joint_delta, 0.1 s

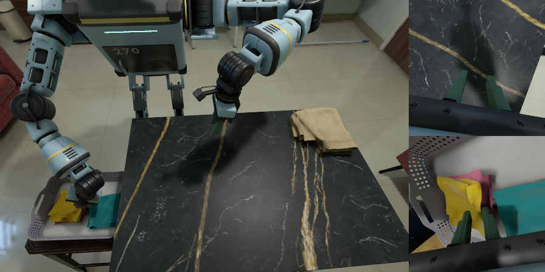R joints 90 19 -103 56 -126 81 -127, 553 -292 591, 0 -53 -85, 2 85 -53, 20. L joints 146 62 -118 121 -78 68 -36, 450 258 927, 8 -20 -98, -100 -1 -9, 36. Torso joints 376. Base. Camera 876 184 1471, -58 5 -81, 8 100 1

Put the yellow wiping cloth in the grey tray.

R501504502509501500503500
